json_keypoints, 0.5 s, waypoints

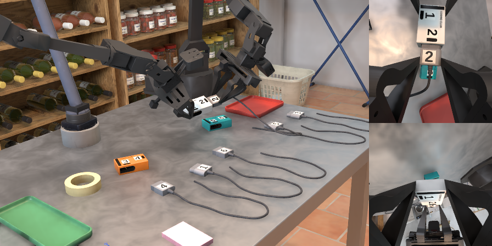R 241 144 879, 4 66 -75, -84 42 33, 44. L 290 230 897, -47 -27 -84, -84 43 33, 34. Camera 885 -796 1268, -53 77 -35, 83 55 -5
{"right": {"points": [236.1, 64.2, 968.3, 268.6, 130.1, 868.1, 214.2, 157.4, 889.2]}, "left": {"points": [346.2, 262.0, 998.2, 267.8, 241.3, 905.8, 312.9, 218.5, 888.1]}}

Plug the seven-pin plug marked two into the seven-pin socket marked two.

{"right": {"points": [234.1, 64.0, 965.4, 267.7, 133.7, 868.7, 216.1, 159.4, 888.5]}, "left": {"points": [340.7, 260.4, 1001.2, 265.6, 238.2, 906.8, 308.4, 217.2, 891.1]}}
